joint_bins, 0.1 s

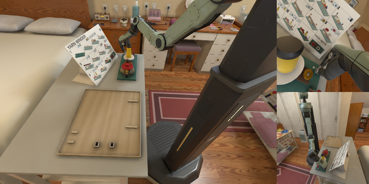R joints -2 35 64 27 -79 -55, 731 121 65, -3 -6 -100, 55 83 -6, 0, tips 20 42 148, 22 65 151, 8 54 76, -14 52 68. Torso joints 633. Base. Camera -282 526 630, 62 -35 -70, -45 -89 5

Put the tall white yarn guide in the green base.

132 129 123 137 129 124 0 128 128 128 128 128 128 128 128 128 128 128 128 128 128 128 128
